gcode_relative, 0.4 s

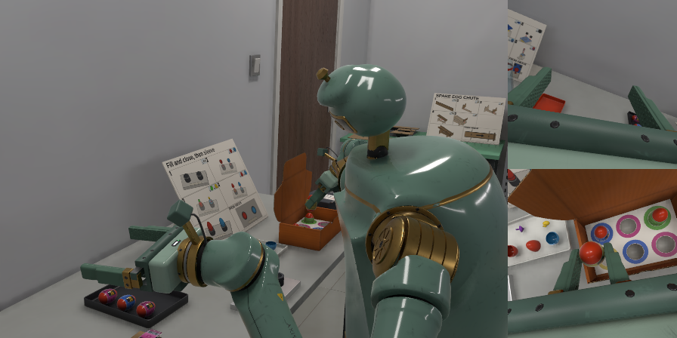R 189 -616 136, 55 -21 -81, -46 -88 -9, 32. L 553 247 323, 94 -35 -7, -34 -93 13, 110. Base. Camera 336 1022 650, 2 -97 -24, -100 -3 2

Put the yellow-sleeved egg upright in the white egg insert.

T1 G91 G1 X-10.9 Y-9.2 Z-44.1 A-4.0 B0.7 C1.7 S29.3
